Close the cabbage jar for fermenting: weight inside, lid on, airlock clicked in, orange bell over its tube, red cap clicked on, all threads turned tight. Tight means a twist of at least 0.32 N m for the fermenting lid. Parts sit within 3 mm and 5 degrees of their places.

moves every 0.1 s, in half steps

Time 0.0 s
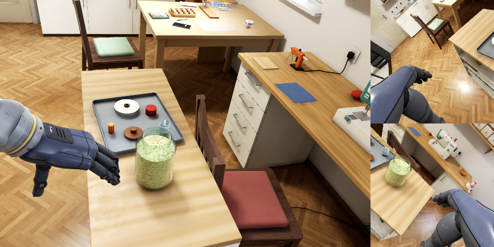C539 R466606332500600501588500547096t515488623i521606624m504606625r487607622l472604602e436595252 L380600419505600496516496401096t515512623i521394624m504394625r487393622l472396602e373597336

R497498501 L497500501
B503500498
B510500494
B519500489
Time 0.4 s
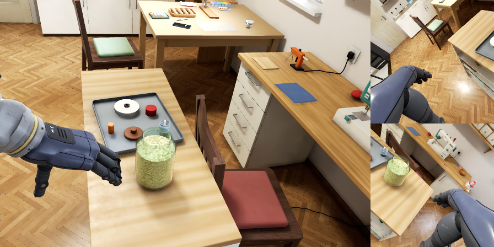C539 R467605332500600501589499546096t515488623i521606624m504606625r487607622l472604602e437595253 L381600420505600496515496401096t515512623i521394624m504394625r487393622l472396602e375597337

R502502504 B528499484
B537499479
B544498475
L499500502 B549498472
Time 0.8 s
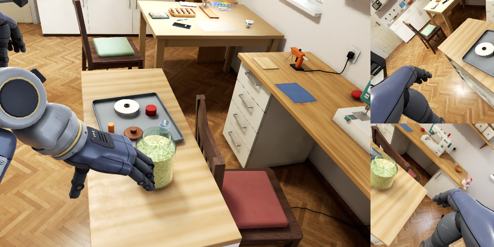C539 R483606332500600501592500540096t515488623i521606624m504606625r487607622l472604602e445595254 L405600425505600496508496400096t515512623i521394624m504394625r487393622l472396602e389597342

B552498470
B553498469
B553498469
B551498470
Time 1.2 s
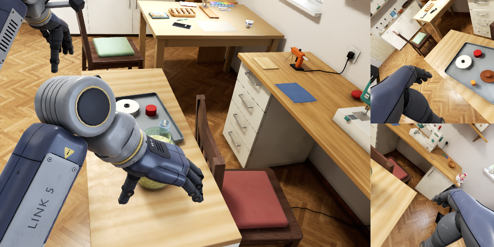C539 R504606329500600501595500531096t515488623i521606624m504606625r487607622l472604602e459595255 L434600430504600496499496400096t515512623i521394624m504394625r487393622l472396602e410597348

B548498472
B543498475
B536499479
B528499484
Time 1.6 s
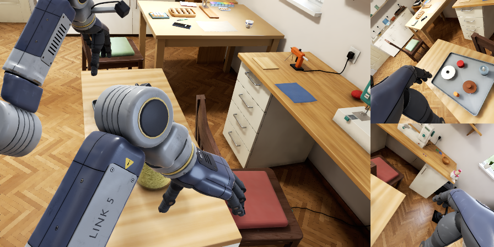C539 R519606326500600501597500524096t515488623i521606624m504606625r487607622l472604602e470595255 L456601431504600495492496400096t515512623i521394624m504394625r487393622l472396602e429597351

B519500489
B509500494
hold
hold
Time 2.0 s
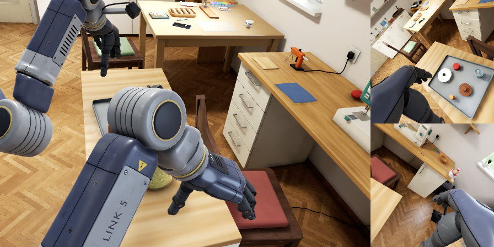C539 R522606324500600501597500522096t515488623i521606624m504606625r487607622l472604602e473595254 L462600431504600495490496401096t515512623i521394624m504394625r487393622l472396602e434597352

hold
hold
hold
hold
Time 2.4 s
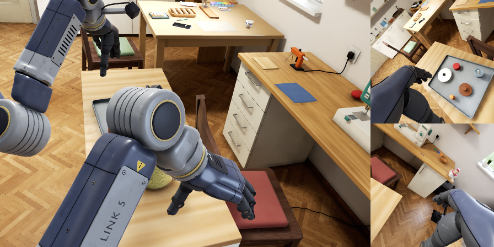C539 R523606324500600501597500522096t515488623i521606624m504606625r487607622l472604602e473595255 L462600431504600495490496401096t515512623i521394624m504394625r487393622l472396602e434597352

hold
hold
hold
L497500501i499500500m500509500r500502501
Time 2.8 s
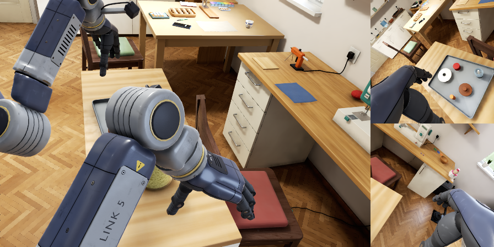C539 R522606324500600501597500522096t515488623i521606624m504606625r487607622l472604602e473595255 L462600430504600495490496401096t515512623i521394624m504394625r487393622l472396602e434597352

Li497500500m500530494r500525500l501510505
Li495500500m501553474r501555484l504540505
Li495500500m502552453r502561458l507563484
Lm502532456r502540445l506553458
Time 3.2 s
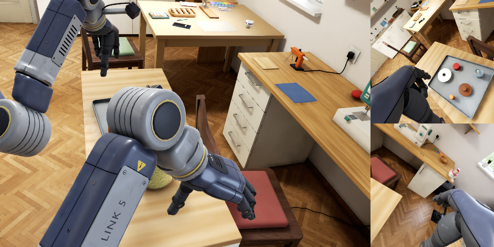C539 R523606324500600501597500522096t515488623i521606624m504606625r487607622l472604602e473595255 L462601431504600495490496401073t515512623i516395624m505452591r489454595l477448600e434597352

Lr501514460l503526456
Lm501501492l501504471
Lm500500498r501500496
hold
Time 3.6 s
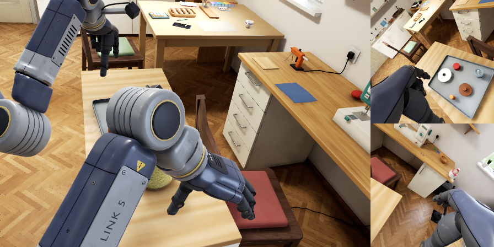C539 R523606324500600501597500522096t515488623i521606624m504606625r487607622l472604602e473595255 L462600431504600495490496401072t515512623i515395624m506456575r490460567l479461561e434597352

R499500504501498498500 L497502503500502500500t500494502i500512502l500500498
R497504509503494497500 L500512506500506500500t500488502i500517502
R497512516506490496500 L505526510500512500500t500489501i500516501
R497520527510482491500 L509544516502522501500t500489500i500511500
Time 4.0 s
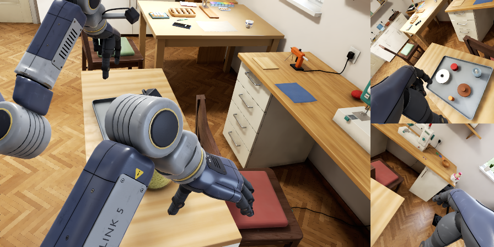C539 R523607326502600503596497526096t515488623i521606624m504606625r487607622l472604602e472597254 L463603432504600495485496401054t515502625i515410626m506456575r490460567l478461560e434599352

R496526535513476488500 L514560520502528501500t500491499i500511500
R497530537515472486500 L517570523503532499500t500490500i500512500
R499532540516472485500 L517572525503534499500t500488500i500511500e495532502
R496532541516472485500 L517572525504536499500t500488500i500505500e496528505
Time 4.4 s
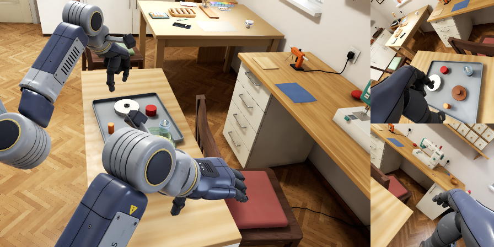C539 R523615336511598517587482546096t515488623i521606624m504606625r487607622l472604602e469610254 L468620437502600496459497409033t515489625i515425626m506456575r490460566l478461560e433606353

R496532541516470485500 L517572523504536499500t500490500i500504500
R499532540516470485500 L519574524502534501500t500502500
R499532540518472485500e472556507 L519574524502534501500t500498500i500509499m500500499r500500499l500499499
R499532540518472485500 L519574524503534499500t500496500i500501500l501500500
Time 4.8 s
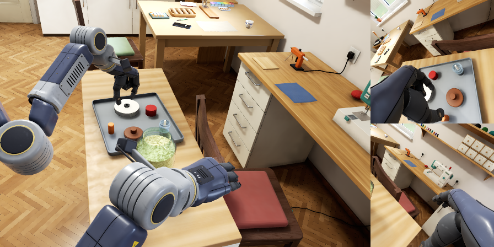C539 R523621344516594530574468559096t515488623i521606624m504606625r487607622l472604602e464623255 L472634441500600498439498421028t515485625i515428625m506456574r490460566l478461560e433613356

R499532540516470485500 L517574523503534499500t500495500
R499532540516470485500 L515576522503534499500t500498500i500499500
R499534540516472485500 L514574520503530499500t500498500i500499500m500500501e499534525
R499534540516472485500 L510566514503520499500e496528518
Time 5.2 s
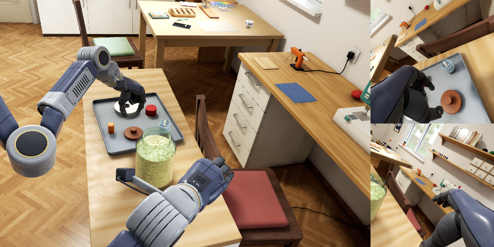C539 R524629354518586547553451569096t515488623i521606624m504606625r487607622l472604602e458634259 L476653446500600500421500439022t515480625i516428625m506456574r490460566l479461560e433621362

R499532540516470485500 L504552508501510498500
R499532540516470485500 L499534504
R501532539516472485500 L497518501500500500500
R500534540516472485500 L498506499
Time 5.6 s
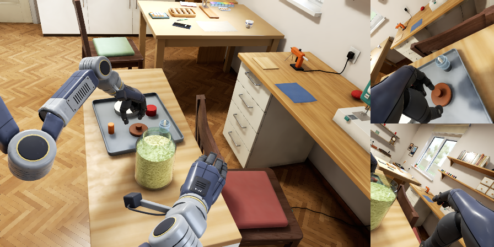C539 R524636363515578561531438572096t515488623i521606624m504606625r487607622l472604602e456642266 L477659447500600500419500441022t515479625i516428625m506456575r490460566l479461560e432625363

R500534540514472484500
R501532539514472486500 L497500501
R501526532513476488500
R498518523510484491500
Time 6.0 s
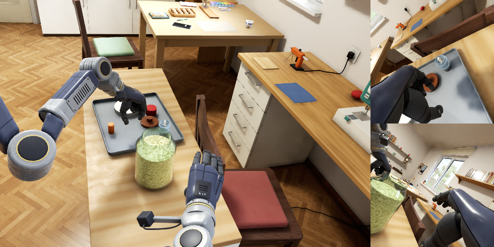C539 R525642371509570571511428569096t515488623i521606624m504606625r487607622l472604602e458646276 L477660447500600500419500441022t515479625i516428625m506456575r490460566l479461560e431626363

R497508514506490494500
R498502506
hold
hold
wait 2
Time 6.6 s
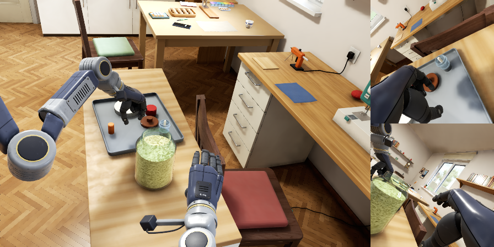C539 R525643372508568573508427568096t515488623i521606624m504606625r487607622l472604602e458646278 L477660447500600500419500441022t515479625i516428625m506456575r490460566l479461560e431626363

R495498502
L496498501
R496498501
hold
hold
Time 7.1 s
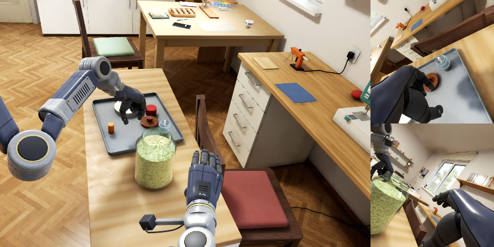C539 R525643372508568573508427568096t515488623i521606624m504606625r487607622l472604602e458646278 L476659447500600500419500441022t515479625i516428625m506456575r490460566l479461560e431626363

L507502511
L515506524
L524512538
L533514550
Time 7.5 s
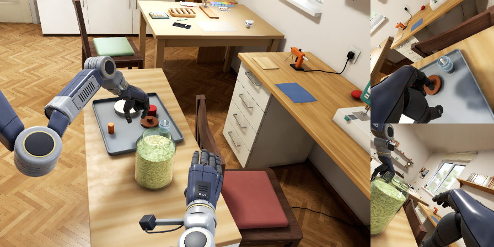C539 R524643372508568573508427568096t515488623i521606624m504606625r487607622l472604602e458646278 L479661450500600500419500441022t515479625i516428625m506456575r490460566l479461560e434625367

L538516554
L536516553e526488552
L529522544
L522526533
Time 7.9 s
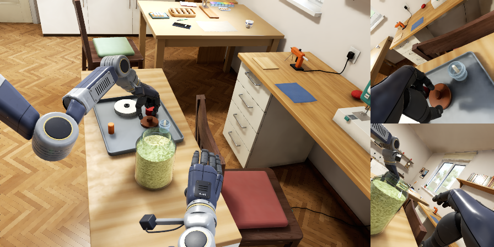C539 R525643372508568573508427568096t515488623i521606624m504606625r487607622l472604602e458646278 L487664462500600500419500441022t515479625i516428625m506456575r490460566l479461560e439624378

L510526519
L502520505
L496512499
hold
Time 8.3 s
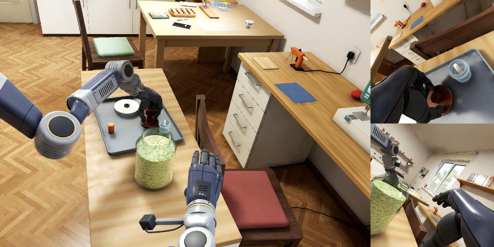C539 R524643372508568573508427568096t515488623i521606624m504606625r487607622l472604602e458646278 L490670465500600500419500441022t515479625i516428625m506456575r490460566l479461560e439626381

hold
hold
Lt499494500i499505500
hold
Li500505500
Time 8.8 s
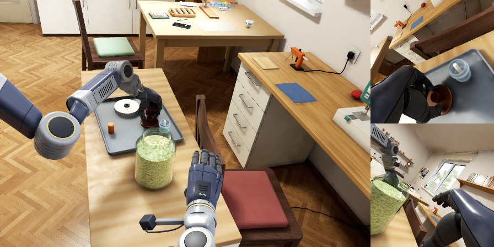C539 R525643372508568573508427568096t515488623i521606624m504606625r487607622l472604602e458646278 L490670465500600500419500441016t515475625i515431626m506456575r490460566l479461560e439626381

Lt500495500i500506500
Lt500495500i500506500
Lt500495500i500506500
Lt500500499i500506500
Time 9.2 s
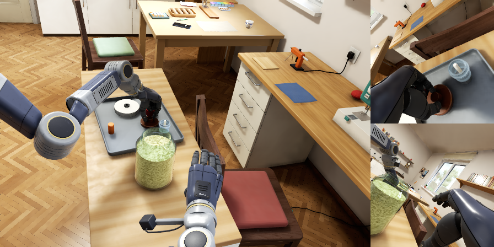C539 R525643372508568573508427568096t515488623i521606624m504606625r487607622l472604602e458646278 L490670465500600500419500441009t515471625i515436626m506456575r490460566l479461560e439626381

Lt501495498i501505498m500500499
Lt501488496i502511496m500500497r500500498l500500498
Lt502481494i503515494r500500497l500500497
L498494499t502481495i503516495m500500497l501500497
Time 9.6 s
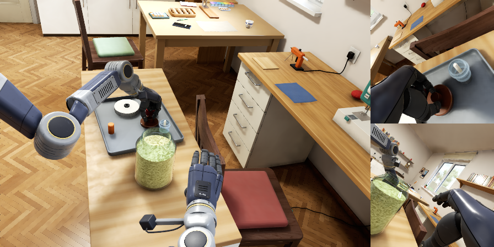C539 R525643372508568573508427568096t515488623i521606624m504606625r487607622l472604602e458646278 L490670465500600500419500441008t515470624i516438625m506456572r491460564l479461558e439626381

L498482499m500500497r500500497l501500497
L498462499i502516494m500500497r500500497
L497440501m500500497l500500497e518468504
L498424495500502500500t502484495m500500497r499500497e519460500
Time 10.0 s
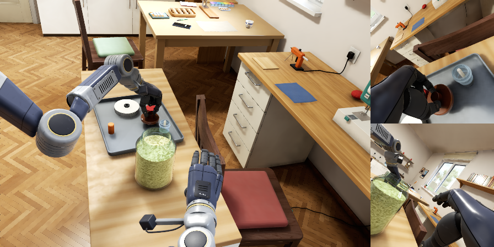C539 R525643372508568573508427568096t515488623i521606624m504606625r487607622l472604602e458646278 L490663465500600500419500441007t515469624i516438625m506456569r491460561l480461555e441622380

L500414481500506500500e515460493
L503416463500510500500m500500497r500499497l500499498e510462483
L505422444500514500500
L508428431500518500500m500500497r500499498
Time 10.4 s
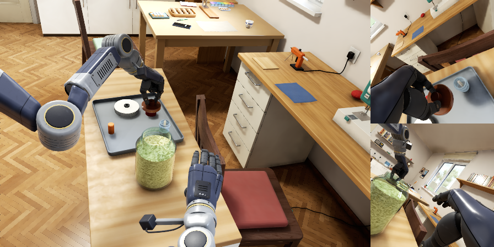C539 R525643372508568573508427568096t515488623i521606624m504606625r487607622l472604602e458646278 L491645457500600500415501447007t515469624i516438625m506456566r490459558l479460552e443614376

L509434422499522502500
L508436418497522501500m500499498r499499499l500499499e494468462
L508438418498522499500e491468459
L509444416500524500500e489472460
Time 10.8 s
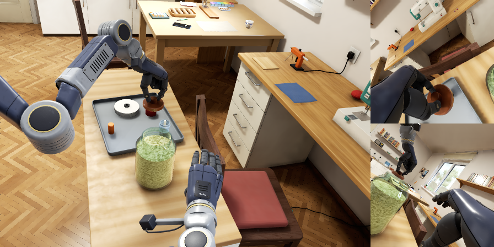C539 R525643372508568573508427568096t515488623i521606624m504606625r487607622l472604602e458646278 L493633442500600500409500460007t515469624i516438625m506455563r490459557l479460552e441608367

L508450412500524500500r500498499l500499499e484480460
L510460406498526499500e481484459
L511472404498526499500e477488458
L511482404500526500500e474494459
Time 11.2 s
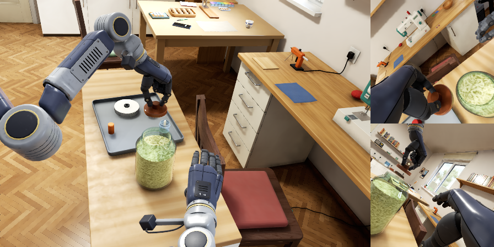C539 R525643372508568573508427568096t515488623i521606624m504606625r487607622l472604602e458646278 L496623419500600500402500480007t515469624i516438625m506455563r490457556l478458551e436605357

L512494402500528500500e472498460
L507508420500522500500
L503524450498514499500
L501528479
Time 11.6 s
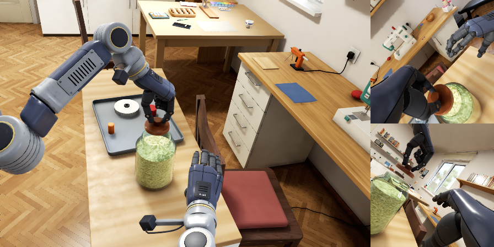C539 R525643372508568573508427568096t515488623i521606624m504606625r487607622l472604602e458646278 L498624402500600500400500496007t516469624i516438625m506455563r490457556l478458551e430607350

L499522496
L497512501
hold
hold
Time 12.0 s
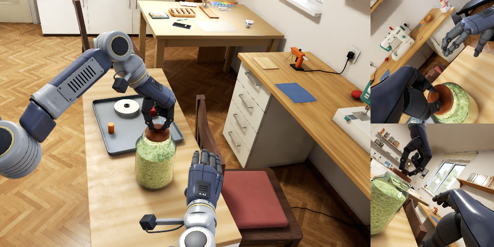C539 R525643372508568573508427568096t515488623i521606624m504606625r487607622l472604602e458646278 L498628401500600500400500497007t516469624i516438625m506455563r490457556l478458551e429609349

hold
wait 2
L495498502500502500500
hold
L497498503500500500500
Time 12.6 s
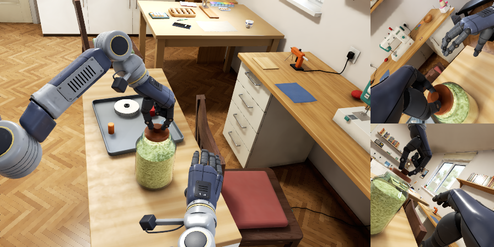C539 R525643372508568573508427568096t515488623i521606624m504606625r487607622l472604602e458646278 L498628401500600500400500497007t516469624i516438625m506455563r490457556l478458551e429609350

hold
hold
hold
L497502501
L497512503
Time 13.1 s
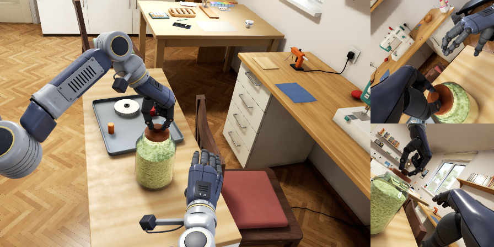C539 R525643372508568573508427568096t515488623i521606624m504606625r487607622l472604602e458646278 L498628402500600500400500497007t516469624i516438625m506455563r490457556l478458551e429609350

L497524503
L497530501
L497532501
L497532501e492516499
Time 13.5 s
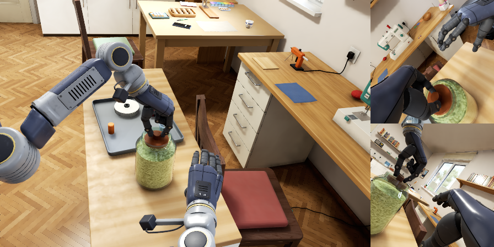C539 R525643372508568573508427568096t515488623i521606624m504606625r487607622l472604602e458646278 L498635402500600500400500497007t516469624i516438625m506455563r490457556l478458551e428613350

L497530501e492512497
L497524501
L497516501
Lt501483494
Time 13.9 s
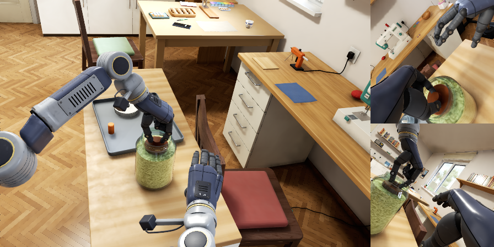C539 R525643372508568573508427568096t515488623i521606624m504606625r487607622l472604602e458646278 L498640402500600500400500497007t516469624i516438625m506455563r490457556l478458551e426615349

L496500501
hold
hold
L497500501t501488496i502513496
Lt500496499i500504499
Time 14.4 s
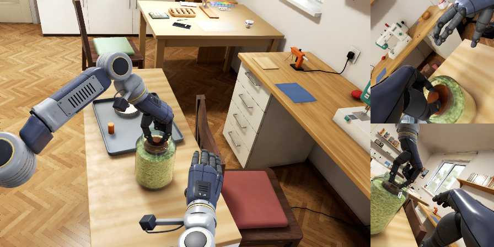C539 R525643372508568573508427568096t515488623i521606624m504606625r487607622l472604602e458646278 L498640402500600500400500497007t515469624i516438625m506455563r490457556l478458551e426616349

L497498501t500501500i500499500
Lt500502500i500498500
Lt500502500i500497500
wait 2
Lm500502503r500502504l500501503
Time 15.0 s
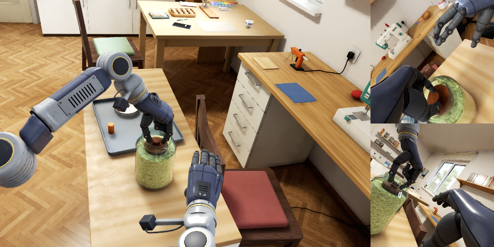C539 R525643372508568573508427568096t515488623i521606624m504606625r487607622l472604602e458646278 L498640402500600500400500497012t515472624i515434625m506455563r490457556l478458551e426616349

L497498501t500501500m500501504r500501503
L497490501m500501508r500502507l501502506
L497480501r500500504l500501503
L496468501r500500504
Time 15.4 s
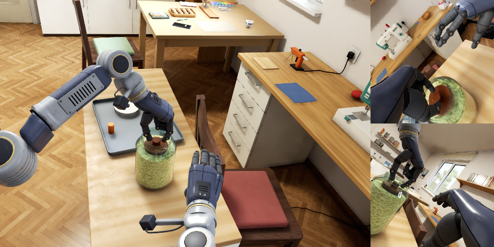C539 R525643372508568573508427568096t515488623i521606624m504606625r487607622l472604602e458646278 L498638402500600500400500497012t515473624i515434625m507457570r490459562l478460556e427615350

L496458501m500500502r500500502l500500502
L497462501m500500502r500500502
L497474501m500500502r500500502
Lm500500502r500500502l501500502
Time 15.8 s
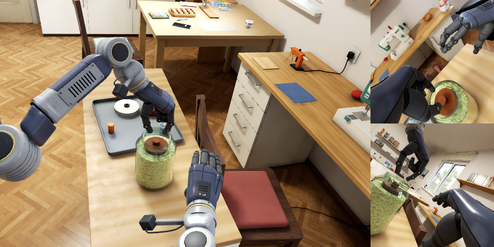C539 R525643372508568573508427568096t515488623i521606624m504606625r487607622l472604602e458646278 L498631402500600500400500497012t515473624i515434625m507457573r490459564l478461558e429611350

L497496503r500501501
Lr500501501
hold
Li500499500
Lt500504501i500494501m499500505
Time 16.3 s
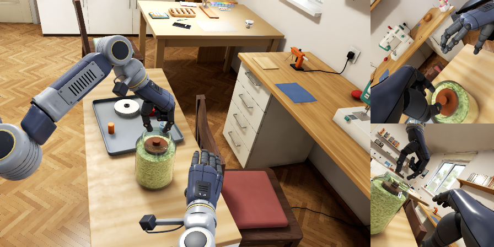C539 R525643372508568573508427568096t515488623i521606624m504606625r487607622l472604602e458646278 L498631402500600500400500497012t515473624i515434625m507457574r490460566l479461559e429611350

Lt500516502i500481502m499497520
Lt500529501i502471501m498477542
Lt500534498i506469498m499445545
Lt500526497i506478496m500443531
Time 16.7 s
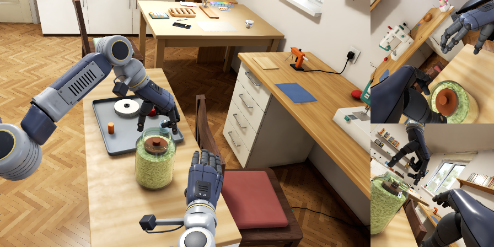C539 R525643372508568573508427568096t515488623i521606624m504606625r487607622l472604602e458646278 L498631402500600500400500497076t515503625i519401626m504424622r490460566l479461559e429611350

Li507489497m502458510
Li504496499m502482500
hold
L497498503
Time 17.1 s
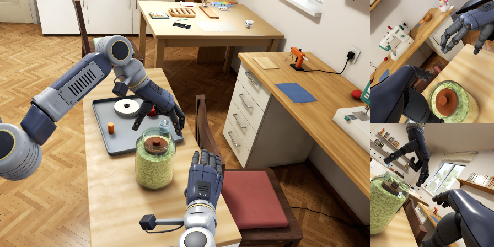C539 R525643372508568573508427568096t515488623i521606624m504606625r487607622l472604602e458646278 L498631402500600500400500497096t515512623i524394624m506394625r490460566l479461559e429611350

L491498514500496500500m500499500
L485498531500492500500e508494507
L475500557500486500500e515494516
L465500579500480500500e522498527
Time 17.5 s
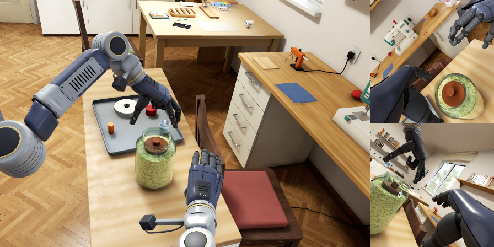C539 R525643372508568573508427568096t515488623i521606624m504606625r487607622l472604602e458646278 L495631411500600500401500489096t515512623i524394624m506394625r490460566l479461559e431610352

L458502593500476500500e526502535
L456508599500476500500e528502540
L458516600500474500500e528508546
L459522598500474500500e526510547
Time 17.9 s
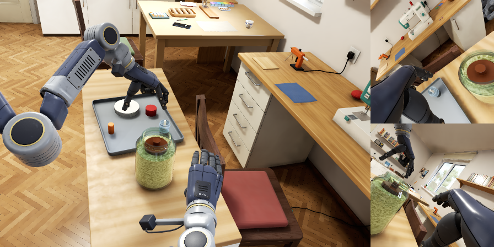C539 R525643372508568573508427568096t515488623i521606624m504606625r487607622l472604602e458646278 L487633430500600500404500473096t515512623i524394624m506394625r490460566l479461559e436611360

L457528595500476500500e524510547
L457532595500476500500e522512550
L457534595500476500500e520514552
L460536594503476499500e517514555
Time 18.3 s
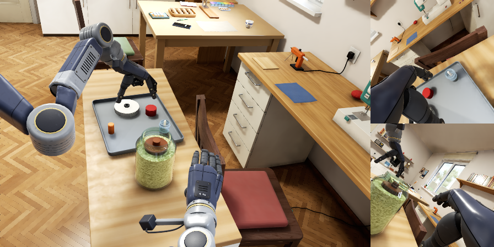C539 R525643372508568573508427568096t515488623i521606624m504606625r487607622l472604602e458646278 L478640450500600499410500455096t515512623i524394624m506394625r490460566l479461559e441613371

L461538592502476501500e514516556
L461538592500476500500e513514560
L461538590501478498500e510512561
L461540586500478500500
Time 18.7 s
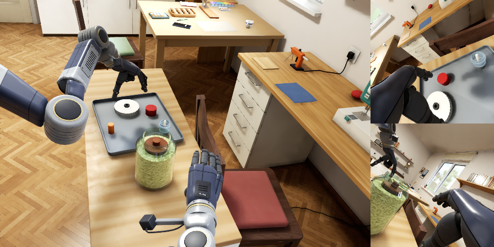C539 R525643372508568573508427568096t515488623i521606624m504606625r487607622l472604602e458646278 L469649473500600500421500439096t515512623i524394624m506394625r490460566l479461559e444616384

L467546573500480500500
L473552556502486501500
L485556531503492499500
L492554510e490524499
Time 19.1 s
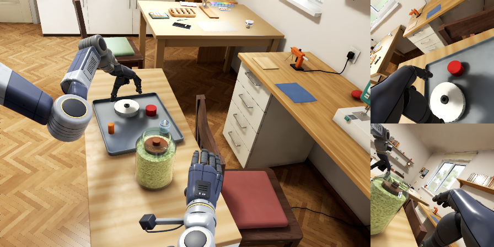C539 R524643373508568573508427568096t515488623i521606624m504606625r487607622l472604602e458646278 L465661483500600500427500432096t515512623i524394624m506394625r490460566l479461559e443621392

L497540501
L498524499
L498512499
L498504499500500500500
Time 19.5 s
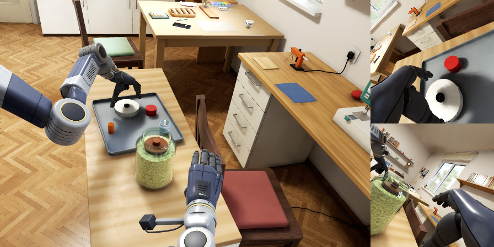C539 R524643372508568573508427568096t515488623i521606624m504606625r487607622l472604602e458646278 L465666483500600500427500432096t515512623i524394624m506394625r490460566l479461559e442624392

hold
L498498499
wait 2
L499498497
hold
L499498497
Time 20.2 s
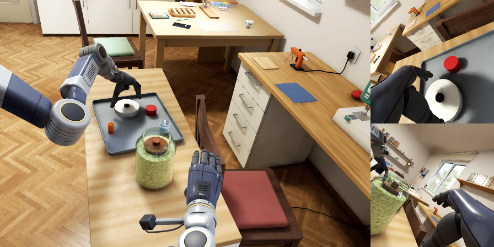C539 R524643372508568573508427568096t515488623i521606624m504606625r487607622l472604602e458646278 L465666483500600500427500432096t515512623i524394624m506394625r490460566l479461559e442624392

hold
hold
hold
L501506503
L503514503
